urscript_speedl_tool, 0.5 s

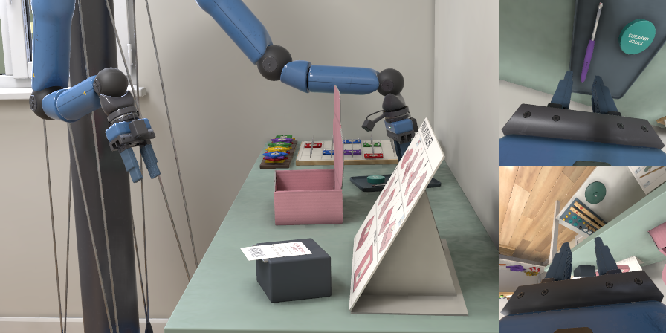R -247 375 1794, 34 88 -33, 70 0 72, 40. L 408 449 2171, 21 98 3, -14 0 99, 34. Base. Camera 517, -1 20 98, 100 4 0

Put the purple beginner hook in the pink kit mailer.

speedl(in_tool([0.000, 0.000, 0.000, 0.00, 0.00, 0.00]), a=5) # right
rq_move(146) # right
speedl(in_tool([0.000, 0.000, 0.001, 0.00, 0.00, 0.00]), a=5) # left
rq_move(179) # left
set_base([0.000, 0.000, 0.000])
